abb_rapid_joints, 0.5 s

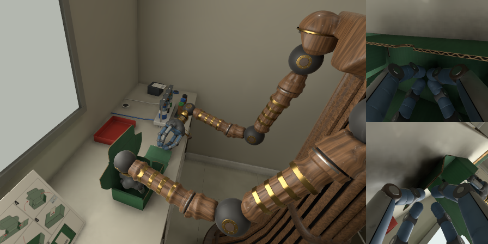R joints 25 5 -1 90 60 -90 -84, 642 -226 58, 39 77 -51, 23 45 86, 23, tips 0 -18 177, 23 0 179, 0 24 179, -24 0 179. L joints 17 30 -41 72 44 -90 -33, 699 29 23, -8 -42 -90, -57 76 -31, 11, tips 0 13 177, 18 0 179, 0 -18 179, -14 1 177. Torso joints 529. Base. Camera 501 673 846, 4 -83 -56, -98 -13 12
T_ROB_R: MoveAbsJ [25.3,4.9,-1.4,90.4,59.6,-90.2,-84.2], vmax, fine, tool0;
T_ROB_R: g_MoveTo 22.5;
T_ROB_R: Set_thumb [0.0,-18.1,177.0];
T_ROB_R: Set_index [23.5,0.0,179.0];
T_ROB_R: Set_middle [0.2,24.0,178.7];
T_ROB_R: Set_ring [-23.7,-0.4,179.2];
T_ROB_L: MoveAbsJ [17.4,30.2,-41.2,72.3,44.4,-90.1,-33.5], vmax, fine, tool0;
T_ROB_L: g_MoveTo 11.2;
T_ROB_L: Set_thumb [0.0,13.0,176.5];
T_ROB_L: Set_index [17.6,0.2,178.6];
T_ROB_L: Set_middle [-0.1,-17.8,178.9];
T_ROB_L: Set_ring [-14.3,0.8,176.9];
Set_torso [529.4];
Set_base [0.0,0.0,0.0];

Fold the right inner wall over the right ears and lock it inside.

T_ROB_R: MoveAbsJ [23.4,5.1,-3.1,95.5,54.7,-91.0,-77.9], vmax, fine, tool0;
T_ROB_R: g_MoveTo 28.8;
T_ROB_R: Set_thumb [0.0,-25.5,179.9];
T_ROB_R: Set_index [23.6,-0.1,179.0];
T_ROB_R: Set_middle [0.5,24.6,178.9];
T_ROB_R: Set_ring [-24.4,-0.2,179.0];
T_ROB_L: MoveAbsJ [16.9,29.9,-41.3,70.5,44.6,-88.7,-34.3], vmax, fine, tool0;
T_ROB_L: g_MoveTo 40.4;
T_ROB_L: Set_thumb [0.0,42.6,187.5];
T_ROB_L: Set_index [18.2,0.3,178.6];
T_ROB_L: Set_middle [-0.2,-18.1,179.0];
T_ROB_L: Set_ring [-39.8,2.3,187.0];
Set_torso [527.9];
Set_base [-0.1,-0.1,0.0];
